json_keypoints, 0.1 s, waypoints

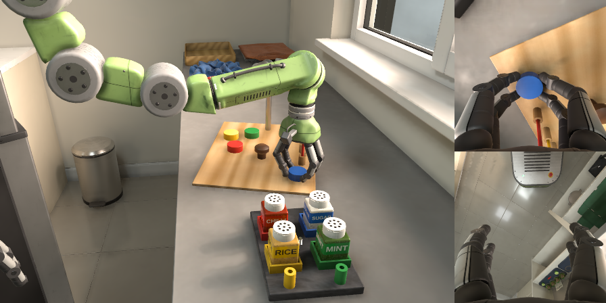R 383 -68 137, 0 0 -100, 0 100 0, 126, tips 18 -74 147, 18 74 147, -18 74 147, -18 -74 147. L 336 640 25, 0 0 -100, -96 -29 0, 30, tips 19 22 147, 18 -24 147, -18 -24 147, -18 21 147. Base. Camera 869 -15 508, -69 56 -46, 64 77 -2
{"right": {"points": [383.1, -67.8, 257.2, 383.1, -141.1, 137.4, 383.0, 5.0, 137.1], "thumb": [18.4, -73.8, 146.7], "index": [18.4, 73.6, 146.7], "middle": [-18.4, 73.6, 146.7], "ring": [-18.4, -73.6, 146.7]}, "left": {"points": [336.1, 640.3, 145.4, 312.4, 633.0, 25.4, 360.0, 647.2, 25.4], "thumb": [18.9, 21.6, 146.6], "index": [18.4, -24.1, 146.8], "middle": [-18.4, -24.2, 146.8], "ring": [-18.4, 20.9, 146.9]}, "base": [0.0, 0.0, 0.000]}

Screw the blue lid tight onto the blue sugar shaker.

{"right": {"points": [382.8, -68.3, 257.3, 383.0, -141.4, 137.3, 382.9, 4.7, 137.2]}, "left": {"points": [353.7, 626.8, 181.4, 339.4, 620.9, 61.4, 367.1, 633.6, 61.4], "thumb": [18.9, 5.6, 141.6], "index": [18.4, -3.1, 139.8], "middle": [-18.4, -3.3, 139.8], "ring": [-18.4, 2.9, 139.9]}, "base": [0.0, -0.4, 0.000]}
